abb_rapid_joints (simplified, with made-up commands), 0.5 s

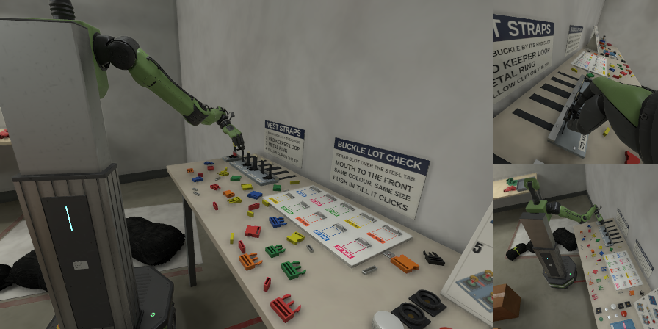R joints 17 43 63 -106 140, 355 -629 103, 7 -34 -94, -92 -37 7, 10, tips 15 29 124, 15 64 125, 6 45 63, -10 43 55. Torso joints 795. Base. Camera -939 -473 439, 94 -14 -32, -14 -99 1
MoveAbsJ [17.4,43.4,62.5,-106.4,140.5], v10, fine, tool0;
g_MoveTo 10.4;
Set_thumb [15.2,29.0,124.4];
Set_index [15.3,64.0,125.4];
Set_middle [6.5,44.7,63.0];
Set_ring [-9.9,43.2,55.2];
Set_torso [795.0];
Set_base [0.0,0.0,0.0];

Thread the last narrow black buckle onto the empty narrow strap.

MoveAbsJ [19.2,40.4,52.5,-96.4,141.8], v150, fine, tool0;
g_MoveTo 0.0;
Set_thumb [17.3,51.9,116.5];
Set_index [19.2,41.1,116.5];
Set_middle [6.5,44.8,63.0];
